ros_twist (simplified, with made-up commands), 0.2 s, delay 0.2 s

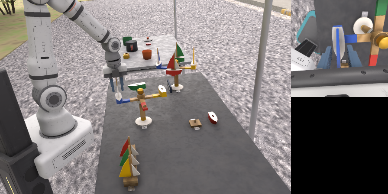R 363 -106 218, -1 0 -100, 69 -72 0, 34. Base. Camera -477 -873 737, 72 52 -46, 55 -83 -9

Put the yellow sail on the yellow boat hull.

twist: {linear: {x: -0.077, y: -0.066, z: 0.152}, angular: {x: 0.04, y: -0.05, z: -0.15}}
gripper: {position: 0.034}
cmd_vel: {linear: {x: 0.000, y: 0.000}, angular: {z: 0.00}}
